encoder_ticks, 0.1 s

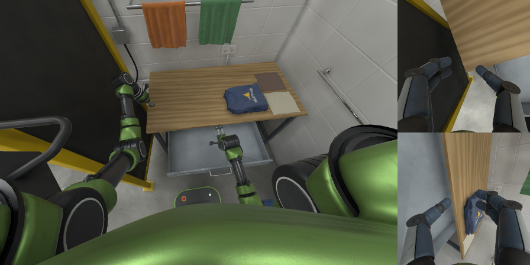R joints -6 -20 119 -2 -81 4, 483 -191 976, 85 3 -53, 53 3 85, 44, tips 0 -31 145, 12 30 146, -12 30 146. L joints 6 35 75 28 -109 59, 713 253 1071, 38 14 -92, -42 -85 -30, 45, tips 0 32 146, 12 -31 147, -12 -31 146. Torso joints 763. Base. Head -8 62. Camera 98 -9 1749, 46 -6 -88, -14 -99 0
1982,1818,3403,2030,1129,2090,44,0,-31,145,12,30,146,-12,30,146,2118,2442,2904,2365,804,2720,45,0,32,146,12,-31,147,-12,-31,146,763,0,0,2048,1958,2754

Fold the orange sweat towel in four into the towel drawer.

1968,1919,3397,2024,1057,2094,45,0,-31,145,12,30,146,-12,30,146,2095,2462,2926,2331,804,2640,45,0,32,145,12,-31,147,-12,-30,146,763,0,0,2048,1958,2754
